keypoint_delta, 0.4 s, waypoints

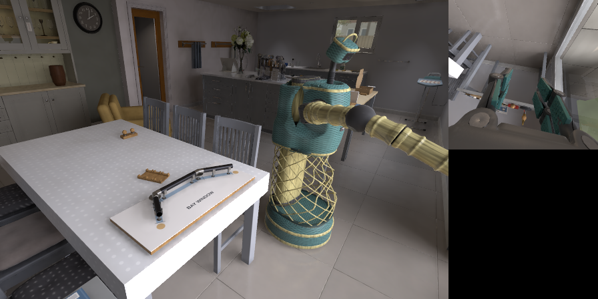R 755 577 542, -56 71 -43, 62 1 -79, 52. Base. Camera 1483, 1 40 91, 100 -2 0

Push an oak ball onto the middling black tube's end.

R498499501499500501498499500 B446502458
